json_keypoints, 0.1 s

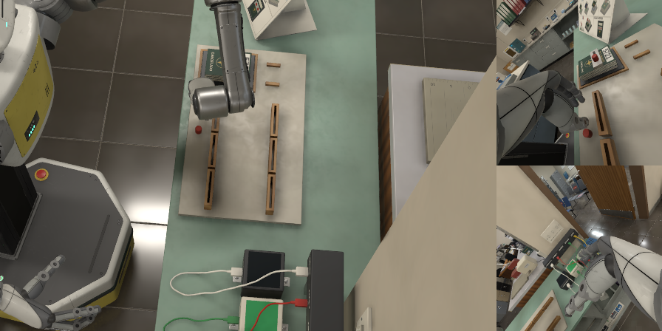R 388 -430 373, 53 76 -37, 72 -64 -26, 104, tips 9 -10 133, 25 112 135, 7 113 135, -11 113 131. L 494 204 77, 0 1 -100, 43 -90 -1, 31, tips 15 -27 134, 26 -75 136, 7 -74 136, -11 -43 71. Base. Camera 719 -833 1799, -4 46 -89, 97 22 7
{"right": {"points": [324.0, -521.7, 417.1, 343.3, -391.1, 389.1, 433.0, -469.9, 356.6], "thumb": [8.8, -10.0, 133.1], "index": [24.9, 112.2, 134.9], "middle": [6.5, 112.7, 135.3], "ring": [-11.4, 113.1, 131.3]}, "left": {"points": [494.1, 203.8, 197.2, 505.1, 181.2, 77.1, 483.0, 227.6, 77.3], "thumb": [14.6, -26.8, 134.2], "index": [25.7, -74.6, 135.8], "middle": [6.8, -74.2, 135.5], "ring": [-10.8, -43.2, 70.9]}, "base": [0.0, 0.0, 0.000]}

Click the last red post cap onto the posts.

{"right": {"points": [324.1, -521.4, 417.3, 343.4, -390.8, 389.2, 433.1, -469.5, 356.8]}, "left": {"points": [487.0, 173.6, 184.5, 499.5, 150.8, 64.6, 474.9, 196.0, 64.5], "thumb": [14.5, -26.2, 134.2], "index": [25.7, -74.5, 135.8], "middle": [6.7, -73.9, 134.9], "ring": [-10.9, -43.1, 70.9]}}
